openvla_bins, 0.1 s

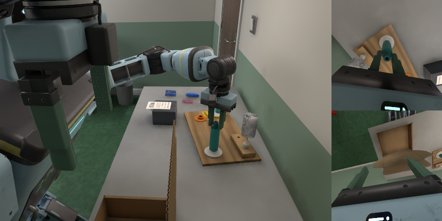R -93 18 277, 3 88 47, 9 -47 88, 110. L 179 48 827, 2 88 47, -77 -28 57, 29. Base. Camera 576, -2 -88 -47

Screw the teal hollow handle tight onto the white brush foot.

128 128 128 128 128 128 255 128 128 128 127 90 108 67 128 128 128
